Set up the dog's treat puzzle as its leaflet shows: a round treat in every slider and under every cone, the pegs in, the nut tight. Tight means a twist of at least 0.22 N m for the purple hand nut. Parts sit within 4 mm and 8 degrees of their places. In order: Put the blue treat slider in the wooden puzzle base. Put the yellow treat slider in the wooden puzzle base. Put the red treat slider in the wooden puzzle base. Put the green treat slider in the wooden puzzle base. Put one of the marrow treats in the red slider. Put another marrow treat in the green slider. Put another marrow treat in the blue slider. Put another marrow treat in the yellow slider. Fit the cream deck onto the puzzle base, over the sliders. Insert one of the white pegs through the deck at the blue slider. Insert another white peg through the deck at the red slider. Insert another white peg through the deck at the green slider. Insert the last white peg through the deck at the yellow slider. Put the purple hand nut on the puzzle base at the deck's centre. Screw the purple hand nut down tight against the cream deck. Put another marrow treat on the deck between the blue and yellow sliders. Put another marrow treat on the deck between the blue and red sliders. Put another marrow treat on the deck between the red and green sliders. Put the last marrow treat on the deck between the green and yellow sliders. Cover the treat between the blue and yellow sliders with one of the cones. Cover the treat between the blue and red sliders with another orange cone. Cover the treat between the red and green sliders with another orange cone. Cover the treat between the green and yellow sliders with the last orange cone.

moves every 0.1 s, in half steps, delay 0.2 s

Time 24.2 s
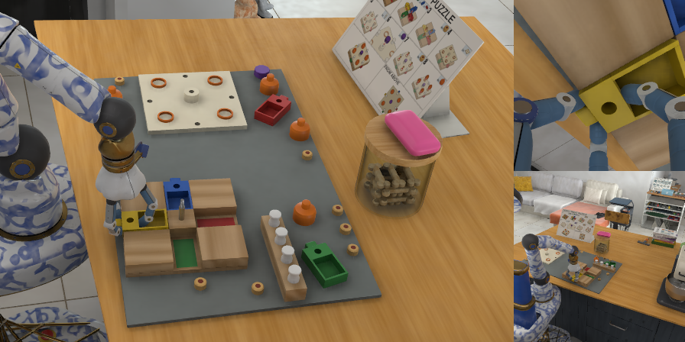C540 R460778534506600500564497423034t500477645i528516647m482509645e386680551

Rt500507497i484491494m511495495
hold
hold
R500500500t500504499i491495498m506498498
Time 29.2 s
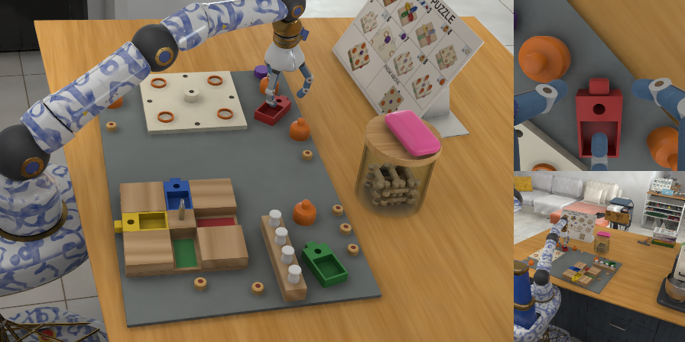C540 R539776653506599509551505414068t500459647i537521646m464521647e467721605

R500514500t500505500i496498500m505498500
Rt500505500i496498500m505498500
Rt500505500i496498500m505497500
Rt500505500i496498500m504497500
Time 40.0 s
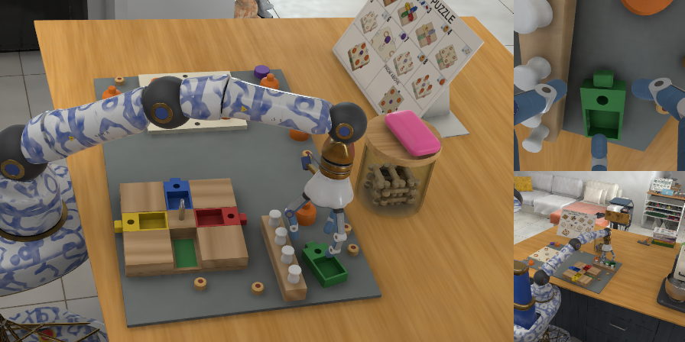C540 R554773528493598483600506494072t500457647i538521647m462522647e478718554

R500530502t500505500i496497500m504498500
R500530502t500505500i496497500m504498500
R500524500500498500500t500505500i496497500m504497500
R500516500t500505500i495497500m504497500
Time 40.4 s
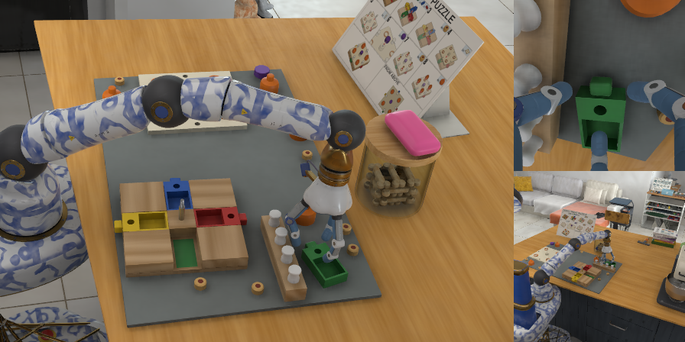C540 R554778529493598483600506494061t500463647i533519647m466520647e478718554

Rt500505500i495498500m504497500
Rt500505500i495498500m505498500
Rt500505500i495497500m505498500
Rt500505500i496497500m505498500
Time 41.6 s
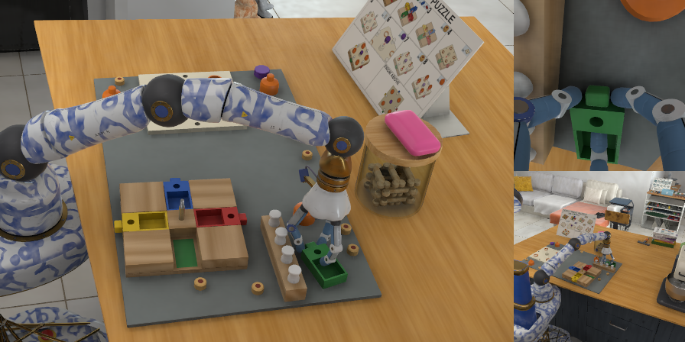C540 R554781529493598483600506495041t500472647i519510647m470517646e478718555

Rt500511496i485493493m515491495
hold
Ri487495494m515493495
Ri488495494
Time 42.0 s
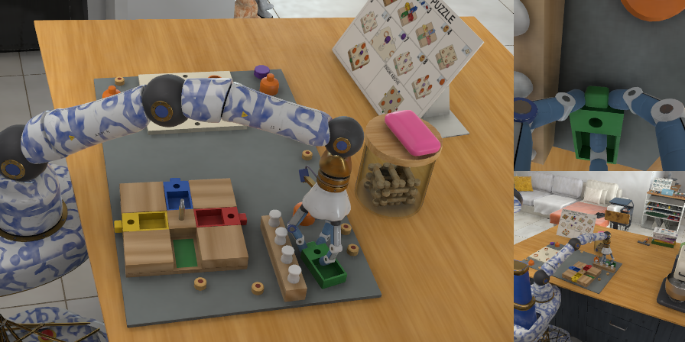C540 R554781529493598483600506495034t500477645i517508646m471515646e478718555

R500496500
R500482500
R500462498500502500500
R498438498500510498500
R492422497500520496500
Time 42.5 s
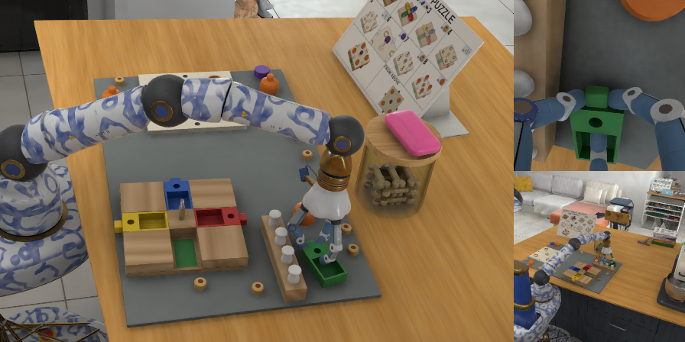C540 R554779529493598483600506495033t500477645i517507646m471516646e478718555

R472432494500540494500
R457454487501560492500
R447474486501568490500
R447488486501570490500
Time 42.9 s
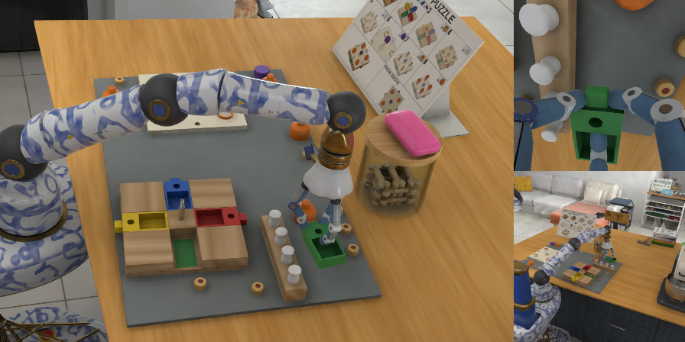C540 R551766528494599485598503478033t500477645i517507646m471516646e476715554

R449494486501570490500t500506497i487496494
R453496484503568492500
R455498487502570494500
R455500489502570494500
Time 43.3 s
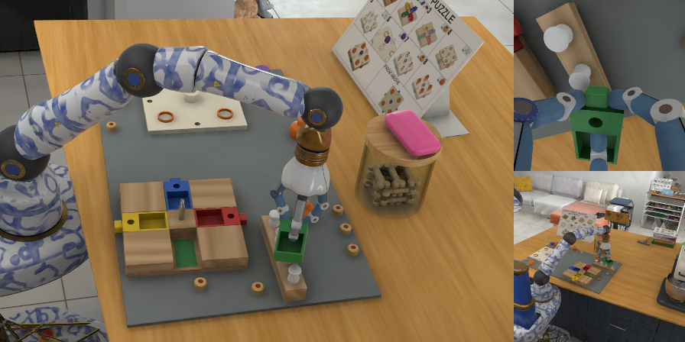C540 R540762525495599488574496433033t500477645i517507646m471516646e466702556

R457500489502568494500
R459498489502568494500
R461498489502570496500
R459498489504570498500
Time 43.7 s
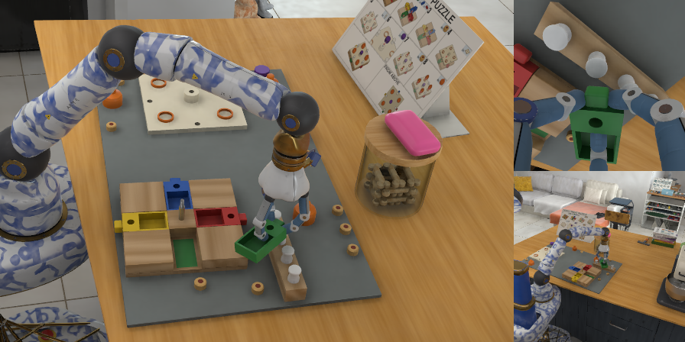C540 R531762522496600493531495405033t500477645i517507646m471516646e458695557

R459498487504570498500
R459500487502570498500
R459500489502570500500t500506498i487497494
R461498489504570500500
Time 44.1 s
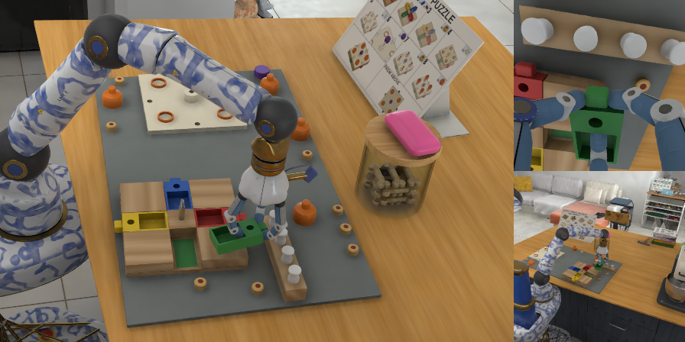C540 R522762520497600498479498402033t500477645i517507646m471516646e452690558

R459498489504570500500
R457498489504570500500
R457498487504570502500
R457500487506568502500
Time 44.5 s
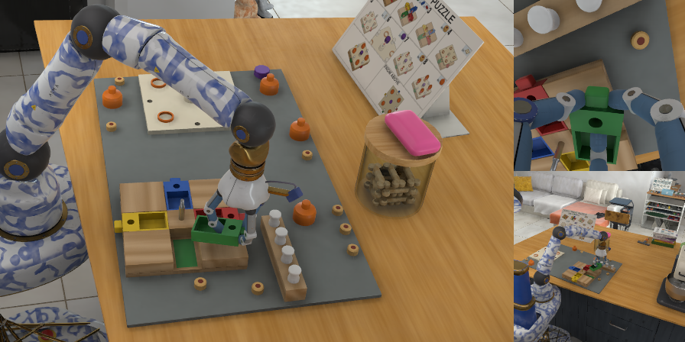C540 R513762518498600502433500426034t500477645i517508646m471515646e446687559

R455502487506568504500
R451502486506570504500
R451508486504568506500
R451516486504564506500
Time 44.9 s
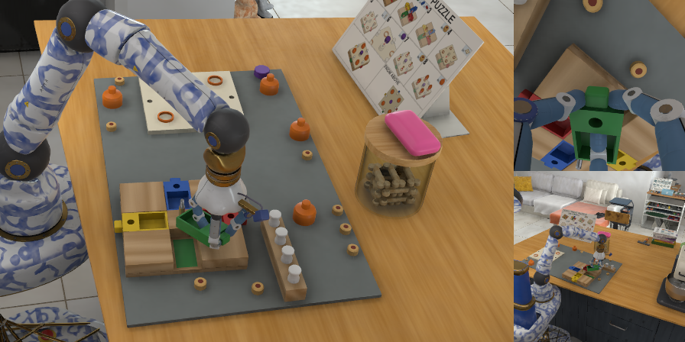C540 R504762515500600507405502469034t500477645i517508646m471515646e440684559

R459524489504554504500
R471530492504544504500
R484528495504530504500
R494522498502518504500e516504505
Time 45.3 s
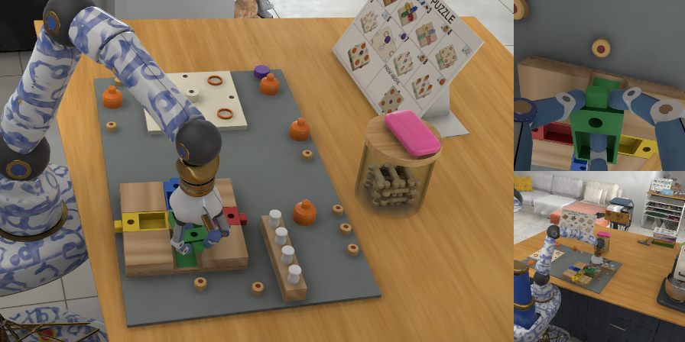C540 R494766512501599510401500516034t500477645i517508646m471515646e435682559

R498510500500510502500e512502507
R500504502i486498494
R500500500
R500500500500498500500
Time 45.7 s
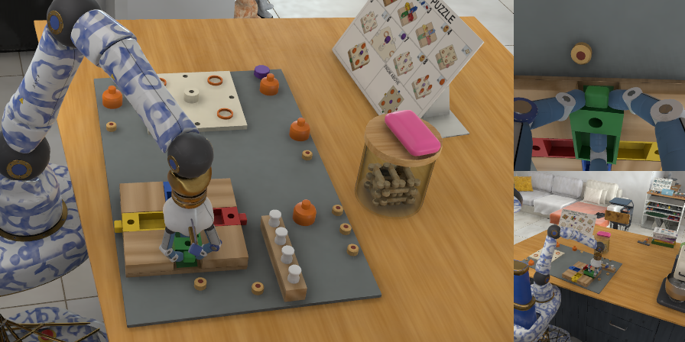C540 R492771512501599512405497532034t500477645i517508646m471515646e437682560

hold
hold
R502502500500498500500
R502506498
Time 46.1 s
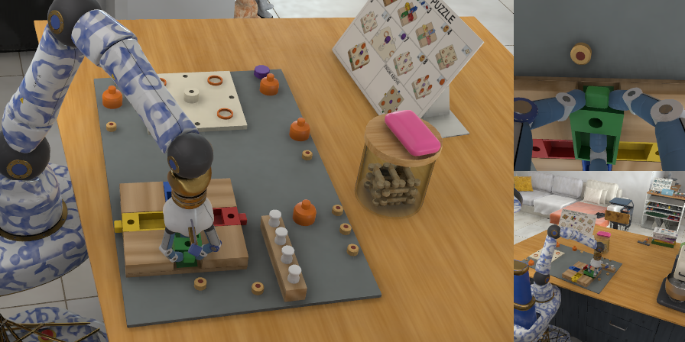C540 R492771512501599511405497532033t500477645i516508646m471515646e437682560

R500508498500498500500
R500508500
R502506500
R504506500
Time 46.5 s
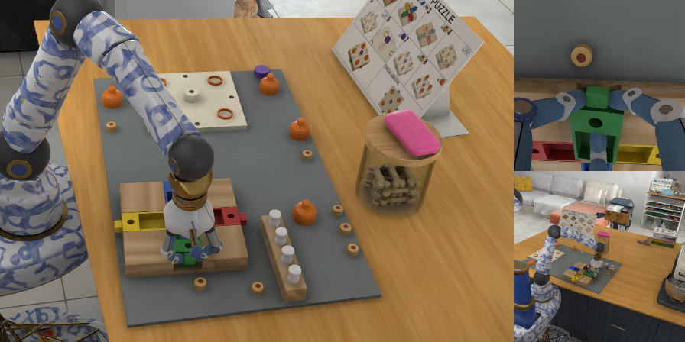C540 R492772512500599511405497531033t500477645i516508646m471515646e438683560

R500506500500500494500
R498508500501500488500
R498510500503500488500
R498510500503500492500
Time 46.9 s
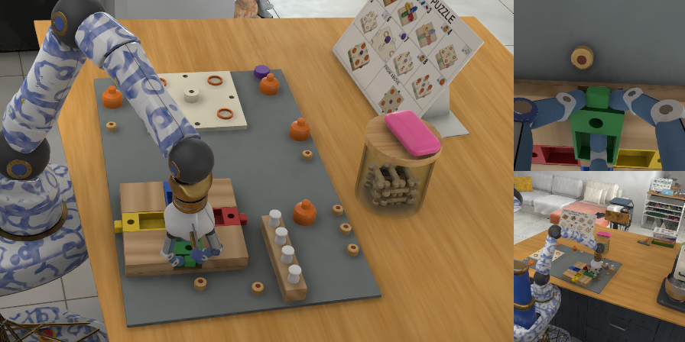C540 R492773512502599512405498530033t500478645i516508646m471516646e438683560

R498512500500500494500
R498510502500500496500t500505498m516493494
R498510502500500496500
R498510502
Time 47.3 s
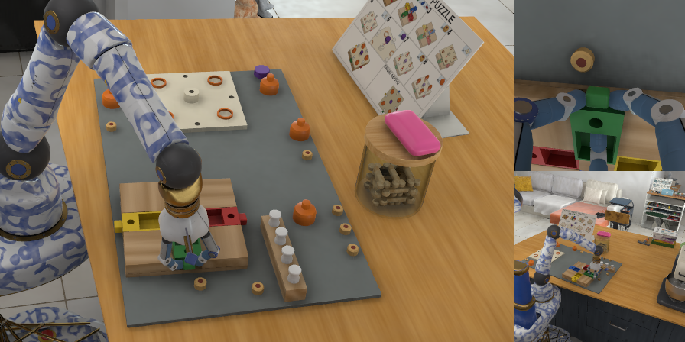C540 R492776512509599513405504530033t500478645i516508646m471516646e436682559

R500508502
R500506502
hold
R500500500
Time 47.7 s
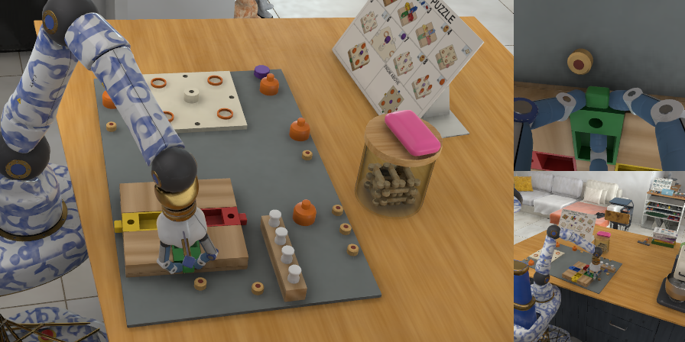C540 R492778512510599513405506530033t500478645i516508646m471516646e436682559

hold
R500500500
Rt500502499i493498497m508497497
R500502500t500499500i499500500m501500500
Ri501501500m499500500
Rt500499500i501501500m499501500
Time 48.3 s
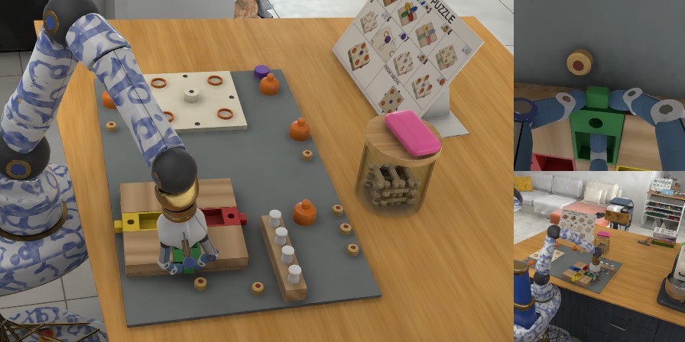C540 R491779512510599513405506530034t500477645i517508646m470516646e436682559

Rt500498500i502501500m499501500
Rt500497500i502502500m498501500
Rt500489501i513508500m493505500
Rt500486501i517511500m491506500
R500490500t500489501i514509500m494504500
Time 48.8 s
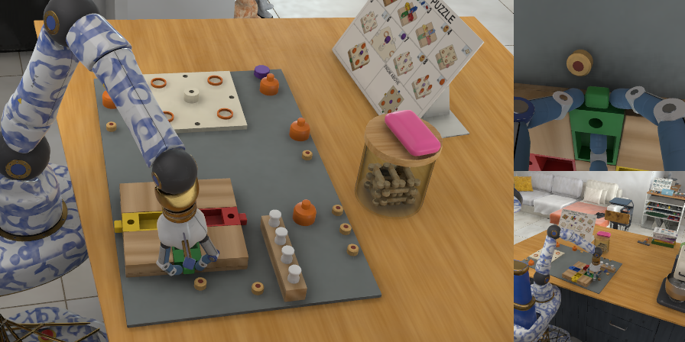C540 R492779512510599513405506530041t500474645i519510646m468517646e436682559

R500476500i507505500m499501500
R508456503498492498500m502499500
R522436506496476496500t500499500m503499500
R543434513494458494500m503498500
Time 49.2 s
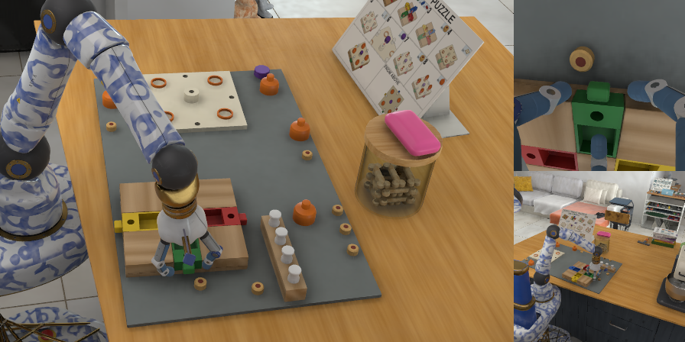C540 R492775512511599513405506530066t500461646i534520646m462522646e435681559

R569452519491444491500
R584474524489436491500m502499500
R584488526489434491500
R578496524489434491500
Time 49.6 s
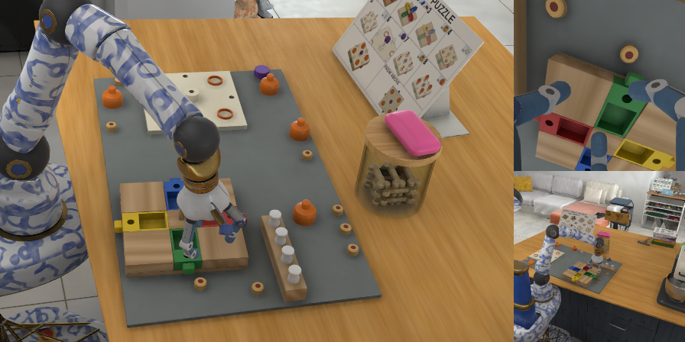C540 R503763515511599510401512496064t500460646i535520646m464520646e434681560

R575500522489434489500
R573502522489436491500
R571500521487436491500
R569500521487434491500
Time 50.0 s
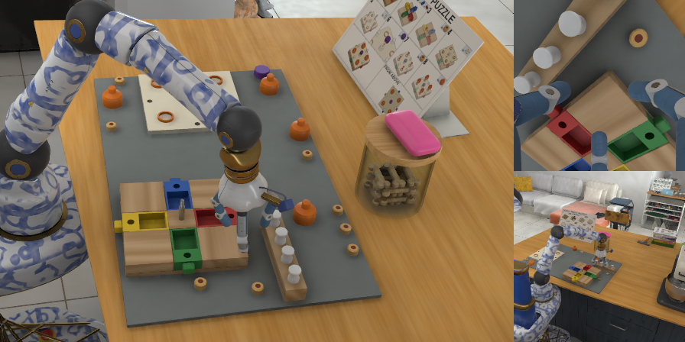C540 R520762520512599507416514448064t500460646i535520646m465520646e444686560

R567500519489434491500
R569500519488436493500
R569500521486436495500
R569500521486436495500
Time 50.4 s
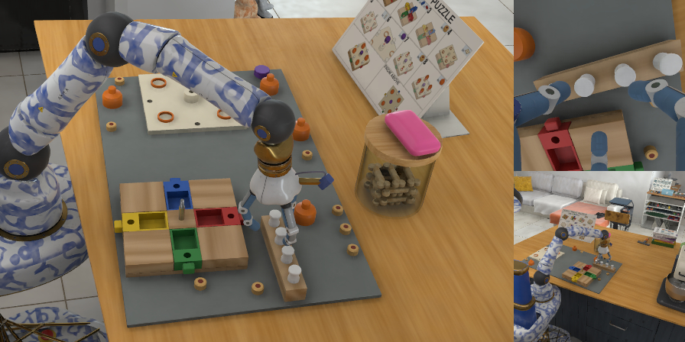C540 R535762524514599504451511414064t500460646i535520646m465520646e453691560

R571500521486434495500
R575502520486434495500
R578508524486436495500
R578518524486438495500
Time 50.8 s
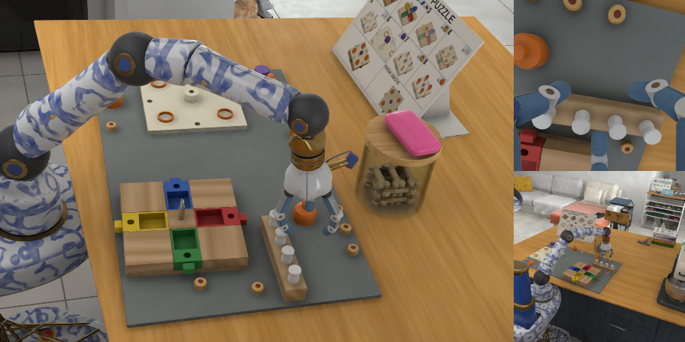C540 R550762529515599500498501400064t500460646i535520646m465520646e463699558

R577532522486440497500
R565542517488448497500
R545552511490460497500
R524546506494472498500
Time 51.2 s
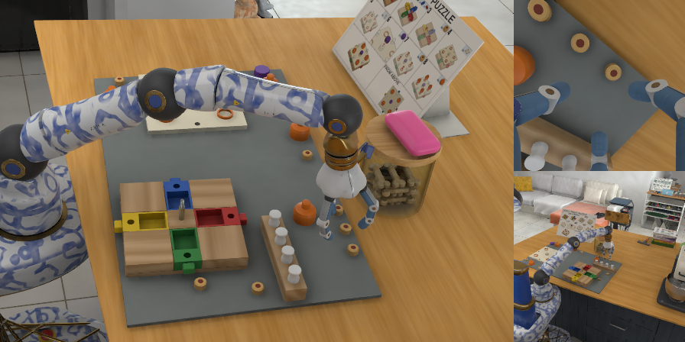C540 R566767534516599497542491410064t500460646i535520646m465520646e476715555

R510534505496482498500
R504518500498492498500
hold
R500502500
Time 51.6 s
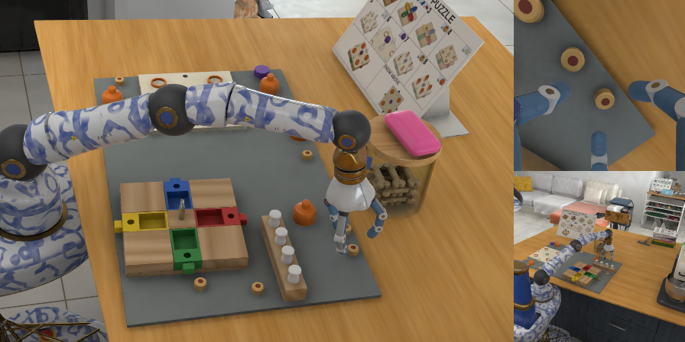C540 R571776535517598496558486420064t500460646i535520646m465520646e481723555

hold
hold
Rt500514502i490494501m510494501
Rt500515501m510494500
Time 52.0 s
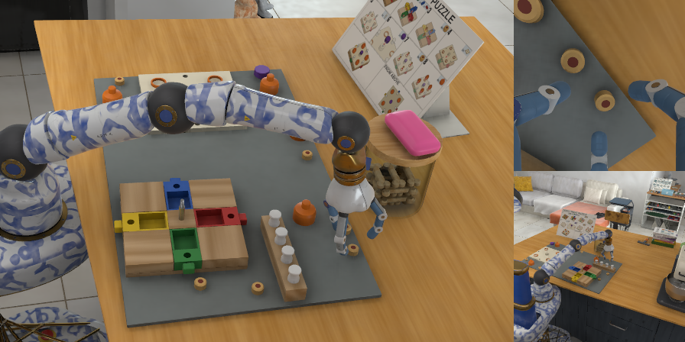C540 R571776535518598496558486420064t500460646i535520646m465520646e481722555

Rt500524494
Rt500526490
Rt500524490
Rt500520490
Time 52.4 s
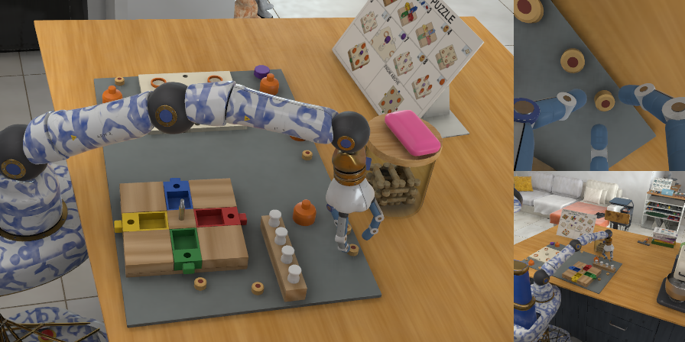C540 R571776535518598496558486420036t500482644i525514647m474515647e481722555

Rt500518489
Rt500517489
Rt500513491
Rt500507494
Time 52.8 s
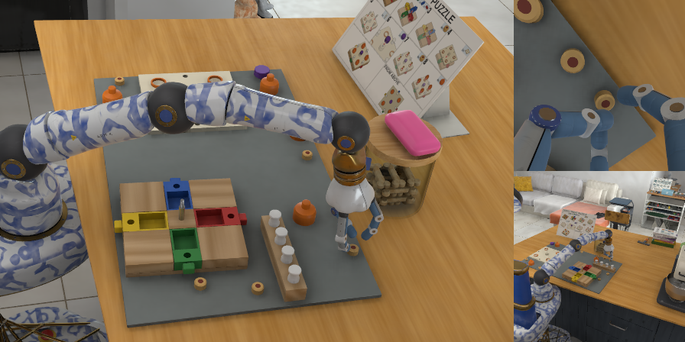C540 R571776535518598496558486420028t500509631i525514647m475514646e481722555

hold
Rt500501496
Rt500498501
R500506500t500497501
R500512500t500498500
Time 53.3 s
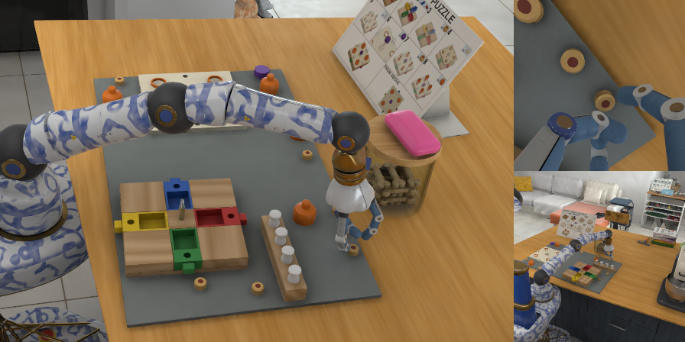C540 R571777535518598496558486420035t500519623i525514647m475514646e481722555

R500516500t500499499
R500518500t500501498
R500516500t500501498
R500508500
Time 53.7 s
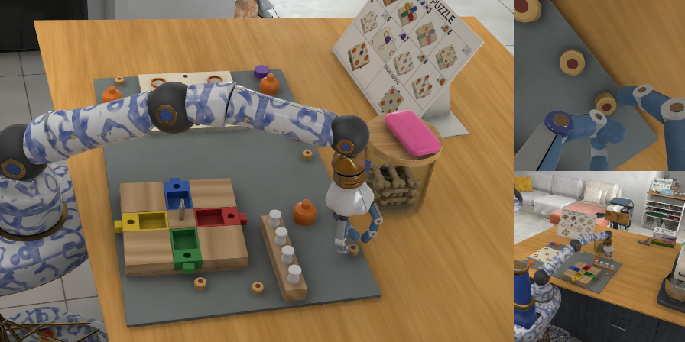C540 R571779535518598496558486420033t500517622i525514647m475514646e481722555

R498504500t500501498
Rt500501498
Rt500501498
Rt500501498
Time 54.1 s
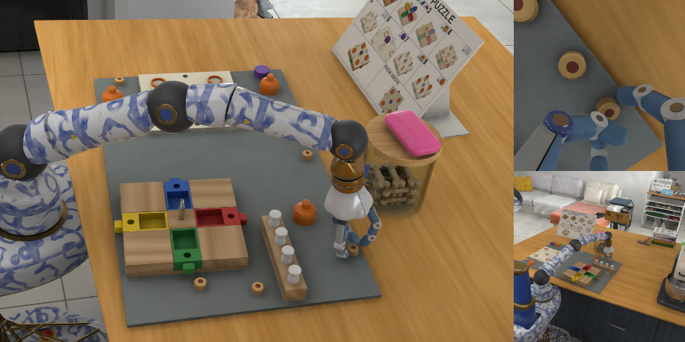C540 R571781535518598496558486420034t500518620i525514647m475514646e480722556

Rt500501498i497498501m503499501
Rt500501498
Rm503499501
Ri496498500m503498501
Rt500500501i496498500
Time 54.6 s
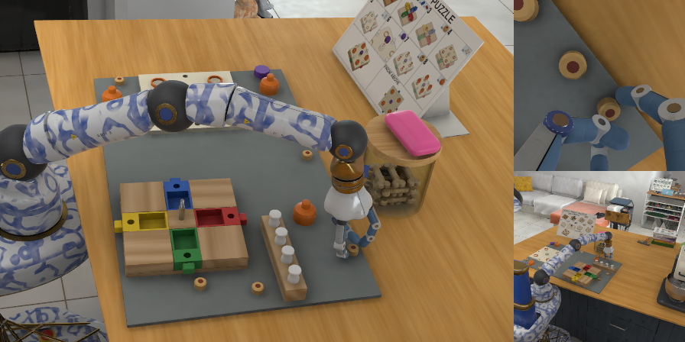C540 R571781535518598496558486420033t500520617i523513648m477514647e480722556

Rt500500502i496498500m503498500
Rt500500502i495498499m504497499
Rt500500503i495497499m504497499
Rt500499503i495497498m504498499
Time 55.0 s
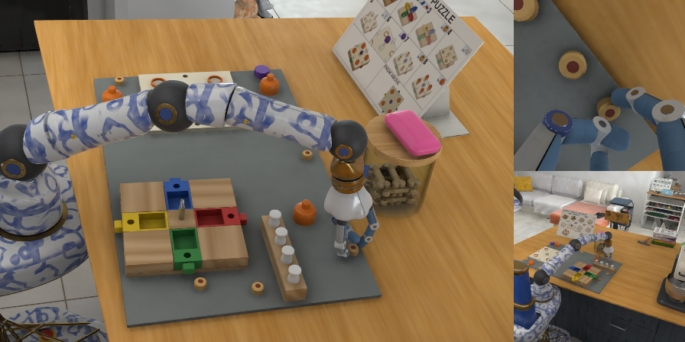C540 R571781535518598496558486420028t500520617i519511648m480512648e480722556

Rt500499503i495497498m505499499
Ri494498497
Rt500500499i493499498m506500499
Rt500501498i492500498
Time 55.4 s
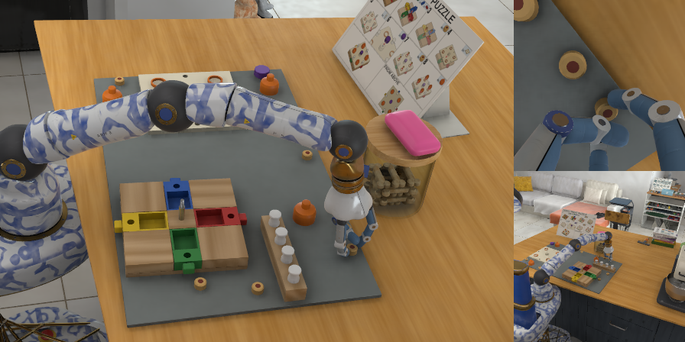C540 R571781535518598496558486420023t500519621i516508647m481510648e480722556

R500496500t500500499i498501499m503500499
R500484500i499500500m502500500
R496468500t500500501i499500499m502500499
R482448501500498500500t500500501i498499499
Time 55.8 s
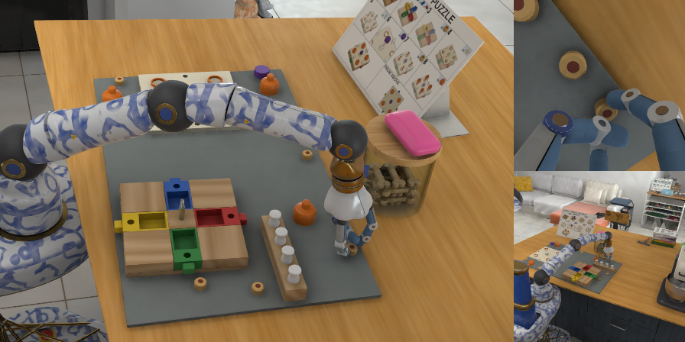C540 R571781535518598496558486420023t500520620i516508647m481510648e480722556

R466432503500496500500t500500501i497499499
R439434507500494502500
R419448510500494502500
R405466513500494500500
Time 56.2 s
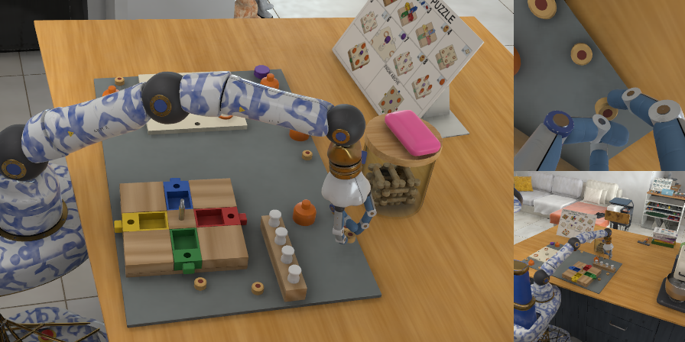C540 R567771535518598496559486421024t500519621i517508647m481510648e477715556

R397480514500492502500
R395490514500492502500
R395496514502492502500
R395498512502492502500
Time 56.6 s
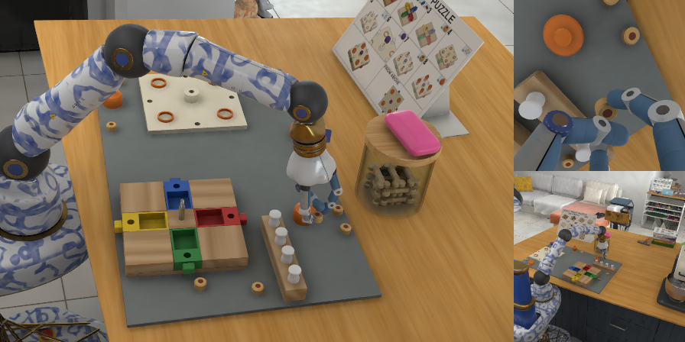C540 R548763538519598497563486424024t500519621i516508647m481510648e458695561

R397498512500492502500
R397500512500492504500
R397502514500492504500
R401508512500494502500
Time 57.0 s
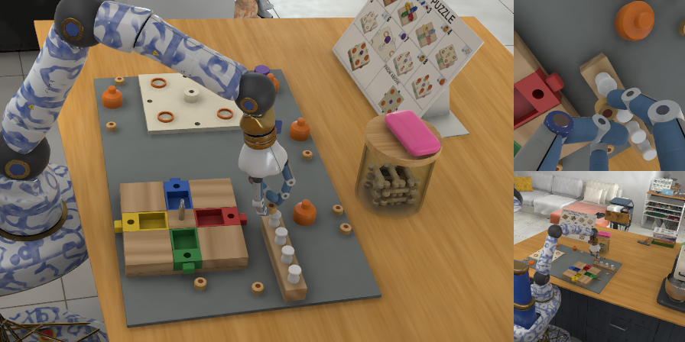C540 R526762541519598499567486428024t500519621i516508647m481510648e437682562

R409518511500496502500
R433534507500496502500
R460546505
R482542503
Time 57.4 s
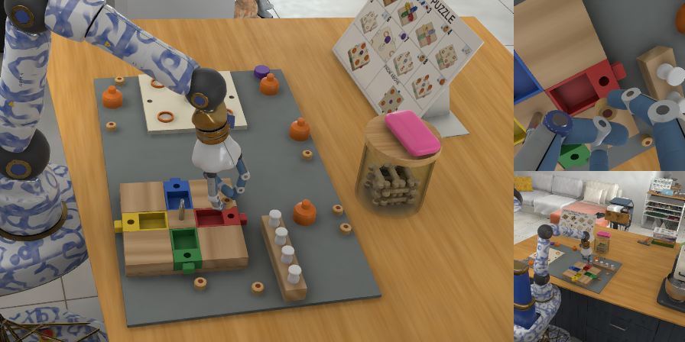C540 R505765544519598499571486431024t500519621i516508647m481510648e418677560

R494532502
R500522500
R500518500
hold
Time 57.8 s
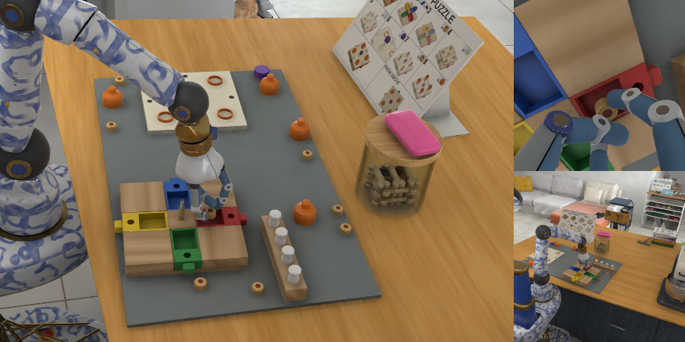C540 R499773544519598500572486432024t500519621i516508647m481510648e416677560

hold
hold
hold
Ri501501500m499501500
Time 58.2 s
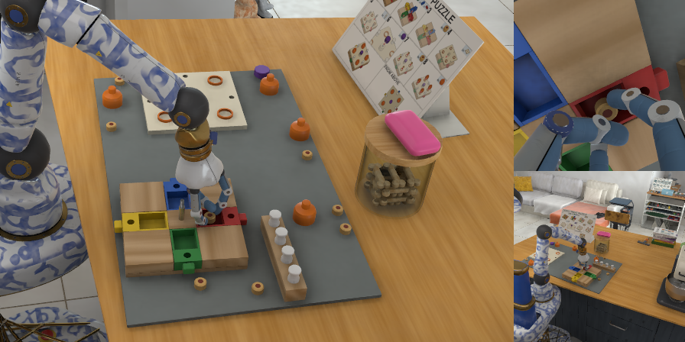C540 R499775544518598500572486432024t500519621i516508647m481510648e417677560

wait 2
Ri501501500m499501500
Rt500500501
hold
Ri501501500m499501500
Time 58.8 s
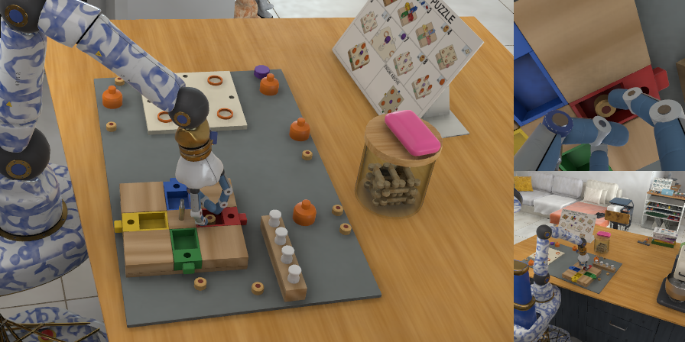C540 R499775544518598500572486432026t500519621i517509647m480511648e417677560

Rt500499500
Rt500499500i500501500
Ri501501500
Rt500501499
Rt500501500i501501500
Ri502502500m498501500
R500492500t500500499
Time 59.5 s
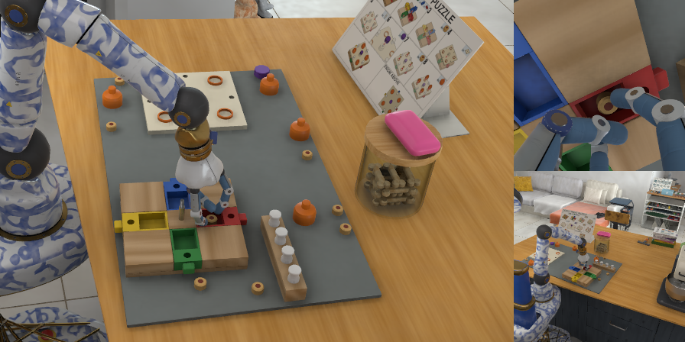C540 R499775544518598500572486432028t500519622i519510647m479512648e417677560

R500482500t500499500
R502474500t500499500i502501500m498501500
R502474500t500500499
R500480500i502501500m498501500
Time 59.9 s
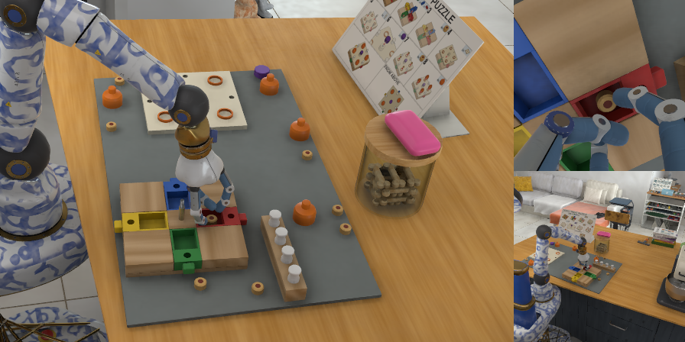C540 R499774544519598500572486432031t500519621i521512647m477513648e416677560

R500486498t500501500m498501499
Ri502501499
R500498500t500500499
Rt500499500m500500499
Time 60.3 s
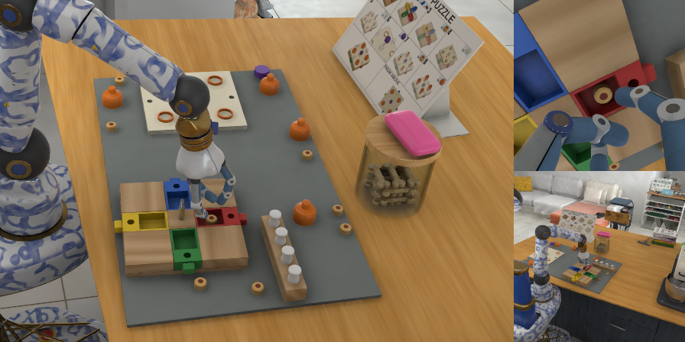C540 R500769544519598500572486432033t500519621i523513647m475514648e414677560

Rt500499500i501501500
R502500498t500485515i493496500m508495500
R511496493496500502500t500465524i494497500m507496500
R521494488488500501500t500467521
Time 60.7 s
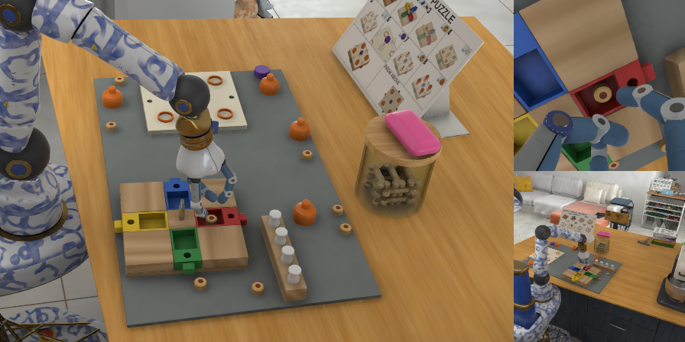C540 R500769544518598500572486432034t500519621i524514647m475514647e414677560

R529504484482500501500t500476511
R529514482478502500500
R521518488484502501500
R508518495492500501500
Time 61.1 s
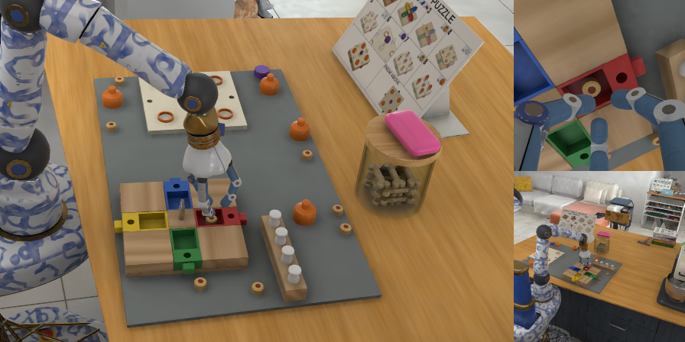C540 R503769542517598492572482433023t500484645i518511647m482510647e418677561

R500512498t500498501
R500504500
hold
hold
